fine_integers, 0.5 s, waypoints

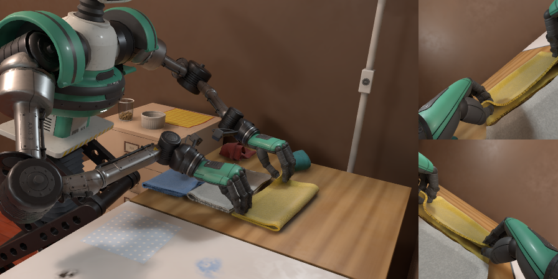R 531 -97 205, 52 4 -85, 85 -13 52, 0, tips 15 36 125, 20 53 126, 4 48 126, -13 47 122, -28 49 109. L 592 95 204, 48 -20 -86, -79 33 -52, 0, tips 15 -43 122, 20 -58 125, 4 -55 123, -13 -53 122, -28 -55 109. Base. Camera 676 -990 670, -24 91 -33, 96 28 7
53097,-9703,20517,20468,18203,6164,0,1474,3590,12534,1951,5264,12623,411,4840,12627,-1267,4727,12153,-2795,4882,10925,59185,9492,20412,-15403,22980,-6406,0,1491,-4259,12241,2031,-5821,12507,406,-5494,12346,-1264,-5253,12180,-2797,-5479,10930,0,0,0

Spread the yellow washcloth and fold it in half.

52780,-9614,21110,21035,18847,5190,609,1530,3427,12428,2158,6208,12644,453,5949,12512,-1268,5729,12142,-2789,5937,10920,58814,9657,20898,-15848,23623,-5317,1838,1500,-2786,12441,2061,-6608,12492,400,-6576,12486,-1264,-6573,12173,-2798,-6402,10928,6,1,0
